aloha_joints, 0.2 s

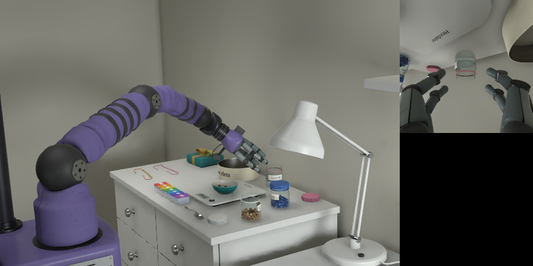R joints -34 69 -5 45 -52 53 1, 795 271 910, 66 -38 -64, 50 87 0, 76, tips 19 -46 147, 18 46 147, -18 46 147, -18 -45 147. Torso joints 522. Camera -263 -1309 1426, 46 86 -21, 88 -47 -4
[-0.602, 1.202, -0.080, 0.787, -0.910, 0.924, 0.024, 0.60, 0.019, -0.046, 0.147, 0.018, 0.046, 0.147, -0.018, 0.046, 0.147, -0.018, -0.045, 0.147, 0.522]

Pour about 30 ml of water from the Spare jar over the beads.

[-0.594, 1.224, -0.079, 0.763, -0.908, 0.921, 0.019, 0.61, 0.019, -0.046, 0.147, 0.018, 0.046, 0.147, -0.018, 0.046, 0.147, -0.018, -0.046, 0.147, 0.522]
